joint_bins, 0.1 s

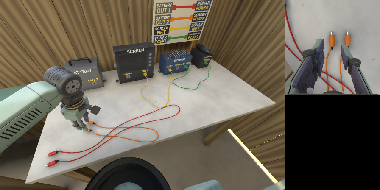R joints -89 99 74 134 80 98 68, 548 150 875, 6 14 -99, 91 -41 0, 32. Torso joints 591. Base. Head -17 47. Camera 232 -24 1321, 66 -20 -73, -30 -95 0

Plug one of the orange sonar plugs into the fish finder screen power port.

127 128 128 128 128 128 129 67 128 128 128 128 128 128
